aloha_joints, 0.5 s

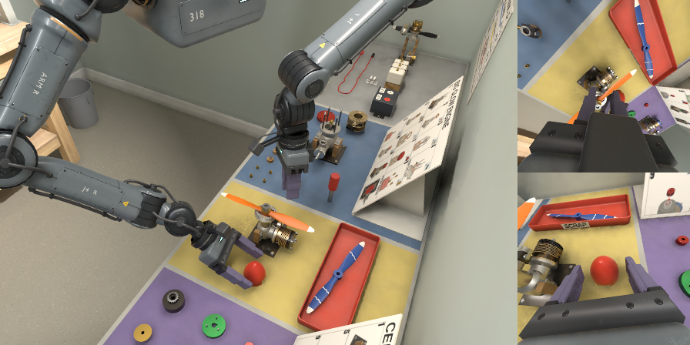R joints 20 55 -87 102 26 -17 -131, 398 -189 33, 70 41 -59, 51 -86 0, 76. L joints 93 2 -121 109 -55 -17 -107, 361 -34 169, 17 -11 -98, 85 -49 20, 28. Torso joints 671. Base. Camera 759 -510 838, -52 48 -71, 67 74 2
[1.628, 0.042, -2.111, 1.903, -0.968, -0.305, -1.870, 0.30, 0.342, 0.966, -1.519, 1.773, 0.447, -0.291, -2.288, 0.81, 0.671, 0.000, 0.000, 0.000]

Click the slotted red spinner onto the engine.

[1.636, 0.104, -2.131, 1.962, -0.936, -0.385, -1.858, 0.30, 0.357, 0.920, -1.510, 1.718, 0.423, -0.288, -2.276, 0.81, 0.671, 0.000, 0.000, 0.000]
